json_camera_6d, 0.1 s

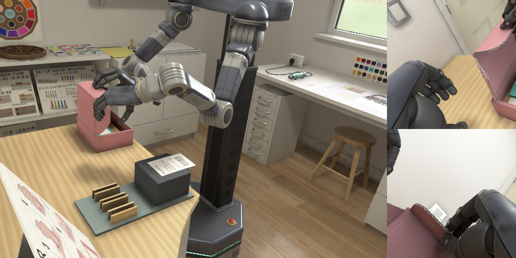R -315 -135 1073, -80 44 -42, 1 -68 -73, 0, tips 16 41 123, 19 55 126, 4 52 124, -12 48 120, -27 49 109. L -240 -36 951, -42 72 56, 90 40 16, 41, tips 15 -19 125, 21 -75 126, 4 -75 126, -13 -75 122, -27 -77 109. Base. Camera 1389, 10 -90 -43
{"right": {"position": [-0.315, -0.135, 1.073], "rotation": [0.605, 0.586, -0.539, 0.011, -0.683, -0.730], "gripper": 0.000, "thumb": [0.016, 0.041, 0.123], "index": [0.019, 0.055, 0.126], "middle": [0.004, 0.052, 0.124], "ring": [-0.012, 0.048, 0.120], "little": [-0.027, 0.049, 0.109]}, "left": {"position": [-0.240, -0.036, 0.951], "rotation": [0.108, -0.572, 0.813, 0.902, 0.400, 0.161], "gripper": 0.041, "thumb": [0.015, -0.019, 0.125], "index": [0.021, -0.075, 0.126], "middle": [0.004, -0.075, 0.126], "ring": [-0.013, -0.075, 0.122], "little": [-0.027, -0.077, 0.109]}, "base": [0.000, 0.000, 0.000]}

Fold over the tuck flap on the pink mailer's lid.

{"right": {"position": [-0.319, -0.123, 1.076], "rotation": [0.599, 0.587, -0.544, 0.032, -0.697, -0.717], "gripper": 0.000, "thumb": [0.017, 0.067, 0.110], "index": [0.019, 0.035, 0.117], "middle": [0.005, 0.044, 0.120], "ring": [-0.011, 0.046, 0.119], "little": [-0.027, 0.049, 0.109]}, "left": {"position": [-0.240, -0.035, 0.950], "rotation": [0.109, -0.573, 0.812, 0.902, 0.400, 0.161], "gripper": 0.042, "thumb": [0.015, -0.019, 0.125], "index": [0.021, -0.075, 0.126], "middle": [0.004, -0.075, 0.126], "ring": [-0.013, -0.075, 0.122], "little": [-0.027, -0.077, 0.109]}, "base": [0.000, 0.000, 0.000]}
